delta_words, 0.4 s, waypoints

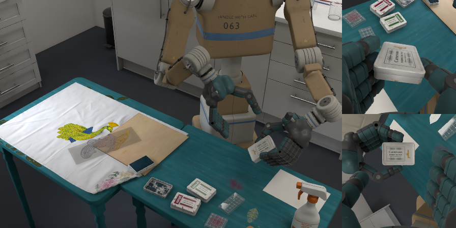R 237 863 1127, 59 75 -29, -80 60 -5, 108, tips 0 -68 181, 43 66 184, 14 66 184, -14 66 184, -43 66 184. L 341 977 1085, -77 64 -7, -25 -20 95, 58, tips 0 43 180, 43 -41 183, 14 -41 183, -14 -41 183, -43 -41 183. Camera 1147, -1 60 80, 100 1 0

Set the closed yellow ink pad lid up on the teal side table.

R left 1 up 2 tipaway 0 open 1t500500500i500500500m500500500r500500500l500500500 L right 1 near 1 tipaway 36 ccw 30 tipleft 3 close 15t500478495i500511498m500511498r500511498l500511498
